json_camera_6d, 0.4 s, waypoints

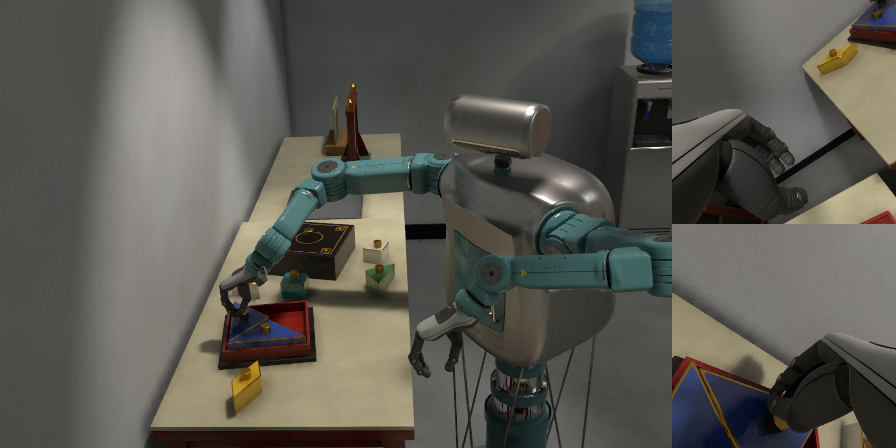R -251 225 1831, 3 91 42, -95 -10 28, 0, tips 18 43 121, 21 53 123, 4 54 122. L 189 266 1347, 6 91 41, 100 -9 5, 28, tips 15 -25 124, 21 -68 125, 4 -68 125. Base. Camera 1032, -6 -91 -41
{"right": {"position": [-0.251, 0.225, 1.831], "rotation": [-0.297, 0.405, -0.865, -0.954, -0.101, 0.281], "gripper": 0.000, "thumb": [0.018, 0.043, 0.121], "index": [0.021, 0.053, 0.123], "middle": [0.004, 0.054, 0.122]}, "left": {"position": [0.189, 0.266, 1.347], "rotation": [-0.083, -0.405, 0.910, 0.995, -0.085, 0.052], "gripper": 0.028, "thumb": [0.015, -0.025, 0.124], "index": [0.021, -0.068, 0.125], "middle": [0.004, -0.068, 0.125]}, "base": [0.000, 0.000, 0.000]}

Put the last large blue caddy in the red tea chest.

{"right": {"position": [-0.248, 0.234, 1.835], "rotation": [-0.297, 0.409, -0.863, -0.954, -0.096, 0.283], "gripper": 0.028, "thumb": [0.015, 0.024, 0.124], "index": [0.021, 0.068, 0.125], "middle": [0.004, 0.068, 0.125]}, "left": {"position": [0.188, 0.266, 1.347], "rotation": [-0.083, -0.405, 0.911, 0.995, -0.086, 0.052], "gripper": 0.028, "thumb": [0.015, -0.025, 0.124], "index": [0.022, -0.067, 0.125], "middle": [0.004, -0.068, 0.125]}, "base": [0.000, -0.001, -0.001]}
